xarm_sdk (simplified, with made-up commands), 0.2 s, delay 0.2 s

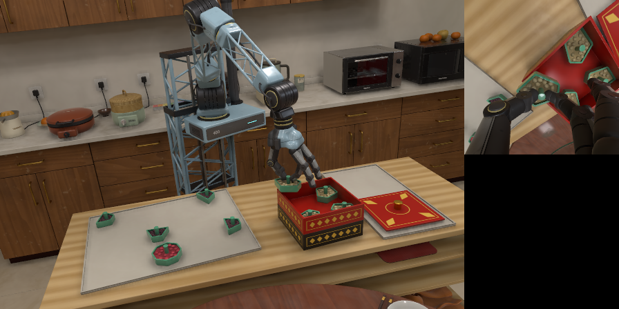R 749 -109 184, 5 3 -100, 89 46 6, 8, tips 0 -17 175, 30 95 176, 0 14 178, -30 95 176. Base. Camera 1674 -870 782, -79 47 -39, 54 84 -9
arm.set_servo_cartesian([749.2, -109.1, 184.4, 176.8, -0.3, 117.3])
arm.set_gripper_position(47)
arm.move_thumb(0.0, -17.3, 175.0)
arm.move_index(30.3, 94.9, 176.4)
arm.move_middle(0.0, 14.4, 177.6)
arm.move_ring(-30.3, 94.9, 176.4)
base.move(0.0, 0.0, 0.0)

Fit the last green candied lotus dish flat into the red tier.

arm.set_servo_cartesian([758.9, -93.2, 177.4, 176.5, 0.1, 118.2])
arm.set_gripper_position(0)
arm.move_thumb(0.0, -10.1, 172.0)
arm.move_index(30.3, 95.3, 176.3)
arm.move_middle(0.0, 1.9, 172.5)
arm.move_ring(-30.3, 95.3, 176.3)
